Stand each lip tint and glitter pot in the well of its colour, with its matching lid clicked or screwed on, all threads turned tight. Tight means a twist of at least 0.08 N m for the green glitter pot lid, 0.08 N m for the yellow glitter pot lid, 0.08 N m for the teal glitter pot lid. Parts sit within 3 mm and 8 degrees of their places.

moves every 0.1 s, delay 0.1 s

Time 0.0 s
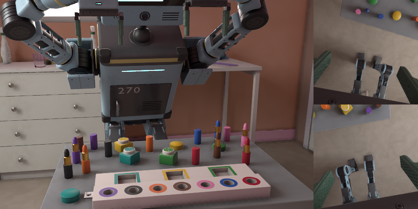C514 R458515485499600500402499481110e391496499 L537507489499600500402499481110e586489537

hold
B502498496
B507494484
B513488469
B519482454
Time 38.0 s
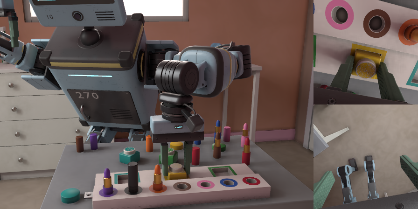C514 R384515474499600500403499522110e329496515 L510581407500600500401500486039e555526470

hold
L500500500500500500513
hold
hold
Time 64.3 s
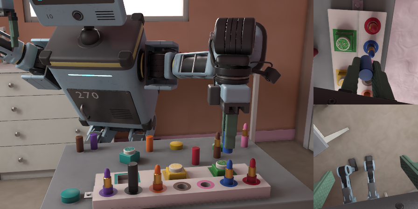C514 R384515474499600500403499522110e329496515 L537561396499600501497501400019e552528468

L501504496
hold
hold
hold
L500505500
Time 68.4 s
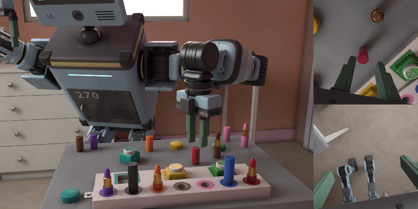C514 R384515475499600500403499522110e329496515 L525574431500600500561500421032e574535489

L500501501500499500500
hold
hold
L500511500
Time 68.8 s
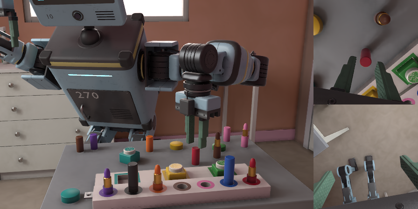C514 R384515475499600500403499522110e329496515 L525574432500600500562500422032e574535489

L500520500
L500522500
L500518499
L500511500
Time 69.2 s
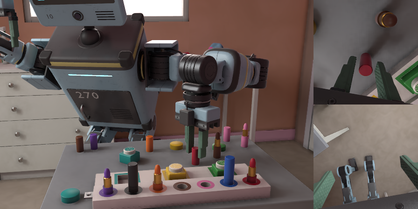C514 R384515475499600500403499522110e329496515 L525582431500600500562500422032e574538490

L500504500
hold
L500500500500500500468
hold
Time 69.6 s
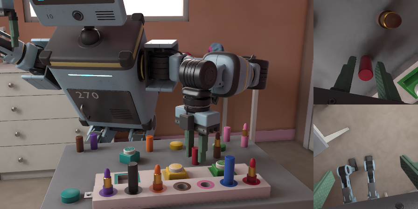C514 R384515475499600500403499522110e329496515 L525583431500600500562500422030e575538490

hold
hold
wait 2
L501492498500497500500
L504483494500492500500
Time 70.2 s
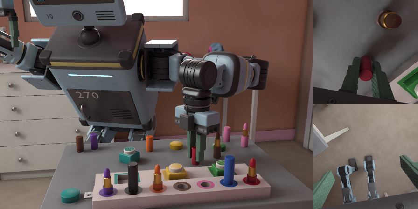C514 R384515475499600500403499522110e329496515 L525583432500600500562500422019e575538490

L510476484500477500500e495491493
L517475476500462500500e492490489
L521476470500454500500e490492487
L522479469500452499500e488493485
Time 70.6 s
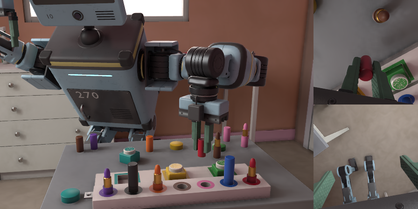C514 R384515475499600500403499522110e329496515 L530573424499600500589501453019e572534486

L522481469500452499500
L522483469500451500500
L522485469500451500500
L522487469500451499500
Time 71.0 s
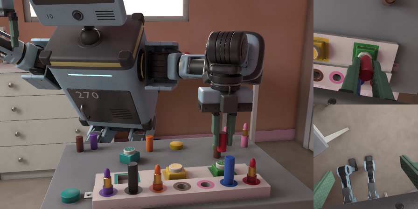C514 R384515475499600500403499522110e329496515 L540565411498600501597501524019e565531479

L521490470499453499500
L520493472499457499500
L515499479500468499500
L508505488500481499500
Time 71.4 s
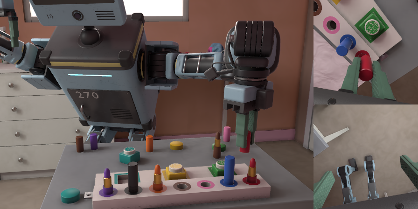C514 R384515475499600500403499522110e329496515 L548561399498600501562501578019e557529471

L503505495499492499500
L502502498
L501500500500500500500
L500500500
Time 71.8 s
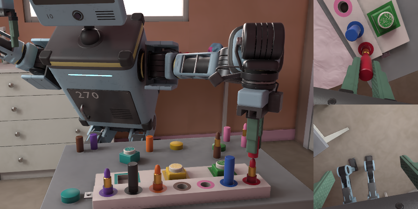C514 R384515475499600500403499522110e329496515 L550563397499600500553500585019e556529471

hold
hold
hold
L500505500
L500510500
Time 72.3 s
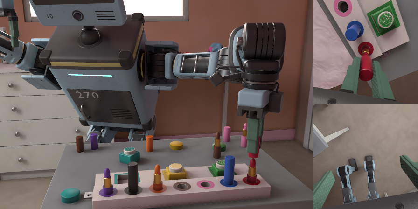C514 R384515475499600500403499522110e329496515 L550563397499600500553500585019e556529471

L500513500
L500512500
L500510500
L500509500
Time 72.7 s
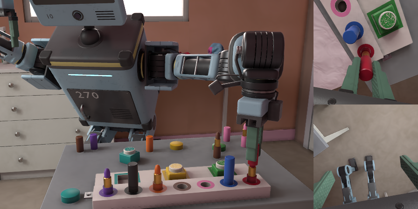C514 R384515475499600500403499522110e329496515 L550568397499600500553500585019e557532471

L500511500e503500503
L500514500e503501502
L500515500e503506503
L500515500
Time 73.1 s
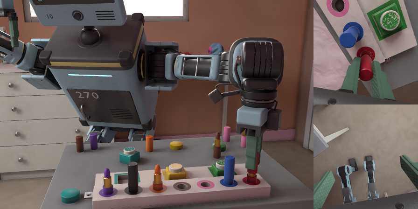C514 R384515475499600500403499522110e329496515 L550573397499600500553500585019e558533472

L500516500
L500519500
L500520500
hold
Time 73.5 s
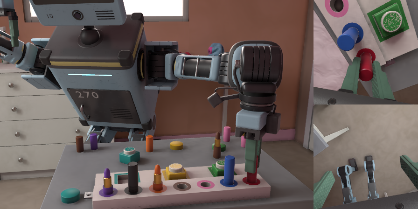C514 R384515475499600500403499522110e329496515 L550574397499600499552501585020e558533472

hold
hold
L501511500
L501506500
L501503500
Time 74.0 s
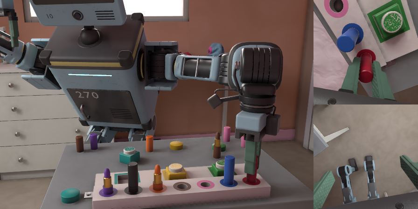C514 R384515475499600500403499522110e329496515 L549574397499600500552501585019e558533472

L501501500500500500513
hold
hold
L500499500
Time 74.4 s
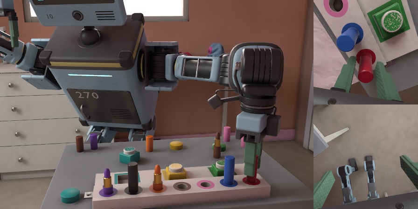C514 R384515475499600500403499522110e329496515 L550575397499600500553500585032e558533472

L500498500
L500493500
L500486500
L500477501500501500500
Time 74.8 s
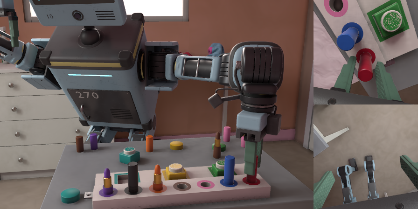C514 R384515475499600500403499522110e329496515 L550573397499600500553500585032e558533472

L501471505500505500500
L505476521500517500500
L509485539500530500500
L513493551500539500500
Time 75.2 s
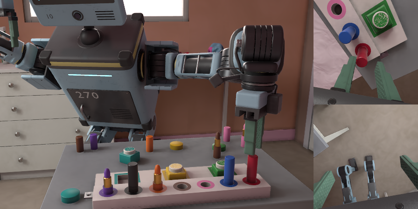C514 R384515474499600500403499522110e329496515 L551562403499600500567501575032e565530478

L513499555500543500500
L513502557501545500500
L512503557501545500500
L513505557501545500500
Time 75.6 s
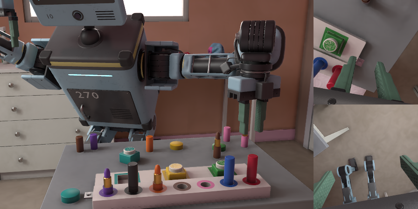C514 R384515475499600500403499522110e329496515 L556561423500600499596500529032e576532493

L513506556501544501500
L513508557501544501500
L511509553501542500500e515505552
L509510542501534500500e509507542
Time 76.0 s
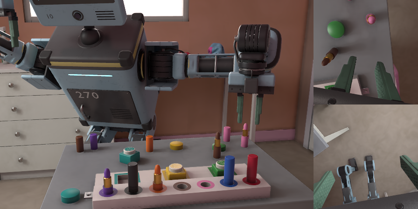C514 R384515475499600500403499522110e329496515 L562564450500600499591500458032e587535521

L506510530501524501500
L503506515501512501500
L501502505
hold
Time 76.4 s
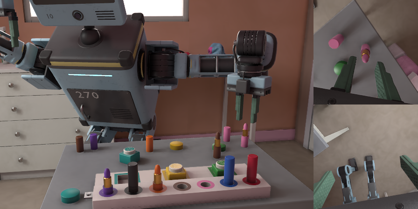C514 R384515475499600500403499522110e329496515 L564567460499600500574500433032e589536530

hold
hold
L500508500
L500516500
L500525500
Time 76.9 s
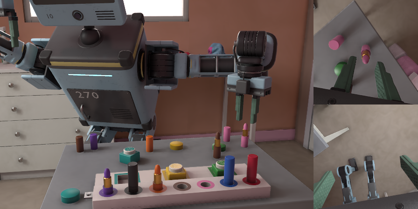C514 R384515475499600500403499522110e329496515 L564568460499600500575501434032e589536530

L500530500
L500525500
L500517500
L500508500
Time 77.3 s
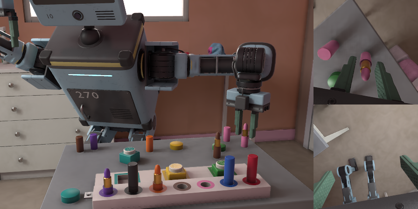C514 R384515475499600500403499522110e329496515 L564580460500600500575500434032e589536533

hold
L500500500
L500500500500500500468
hold
hold
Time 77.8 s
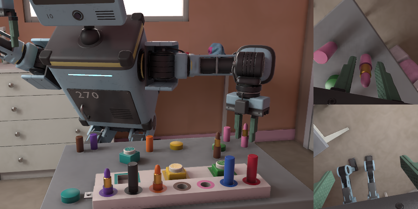C514 R384515475499600500403499522110e329496515 L564581460500600500575500434024e589536533

hold
hold
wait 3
L498491497500501500500
L495483493500504500500
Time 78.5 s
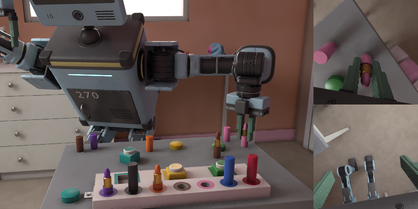C514 R384515475499600500403499522110e329496515 L564580460500600500574500433018e589536532

L488479480500509500500
L482479468500514500500
L477482460500518499500
L475485458500519500500
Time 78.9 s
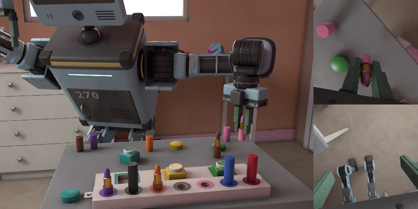C514 R384515475499600500403499522110e329496515 L557571448500600500560501420018e586535517

L474488457499519500500
L474490456499520500500
L474493456500520500500e478492454
L474494456500520500500
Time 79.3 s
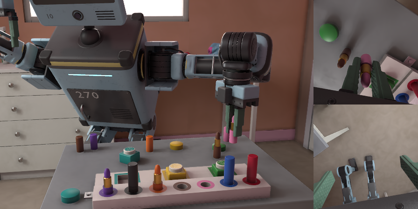C514 R384515475499600500403499522110e329496515 L547567431499600500538501407018e581534501

L475495456499520500500
L474498456499520500500
L474500455499519500500
L474503455499519500500
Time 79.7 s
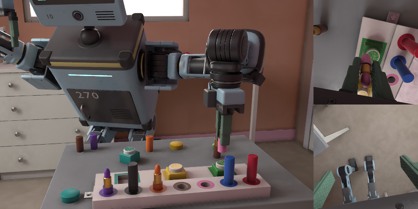C514 R384515475499600500403499522110e329496515 L535565410499600501505501400018e565531478

L475509457499519500500
L477514462499518500500
L485518474499512499500
L493518487499506499500
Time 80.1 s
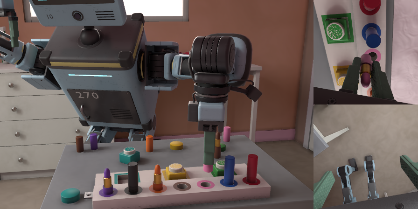C514 R384515474499600500403499522110e329496515 L526570395499600501482500402018e552531468

L499511496
L501504499500500501500
hold
L500500500
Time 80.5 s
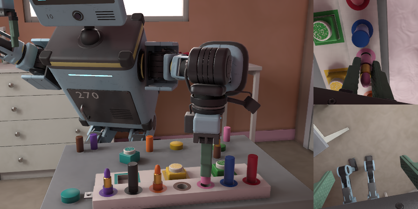C514 R384515475499600500403499522110e329496515 L525574393499600500480500402018e549532466

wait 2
L500504500
L500507500
L500510500
L500510500
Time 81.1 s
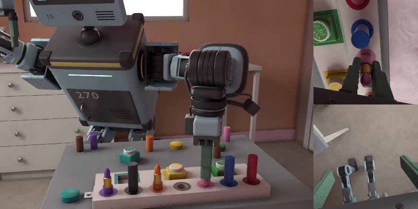C514 R384515475499600500403499522110e329496515 L525576393499600500480500402018e549533466

L500510500
L500509500
L500506500
hold
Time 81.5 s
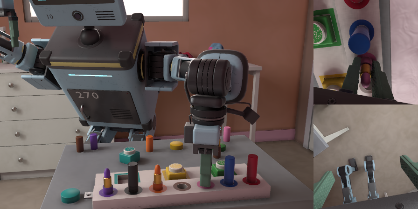C514 R384515475499600500403499522110e329496515 L525579393499600500480500402018e549535466

hold
L500501500500500500514
hold
L501500500
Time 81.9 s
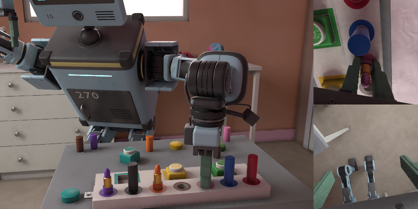C514 R384515475499600500403499522110e329496515 L525580393499600500480500402032e549535466

hold
L500496500
L499490500
L499478500
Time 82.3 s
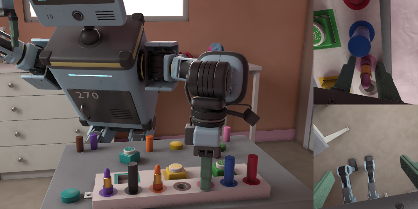C514 R384515475499600500403499522110e329496515 L525579393499600500480500402032e549534466

L500464500
L499462508500490500500
L496472523500474499500e516488512
L495485533500463499500
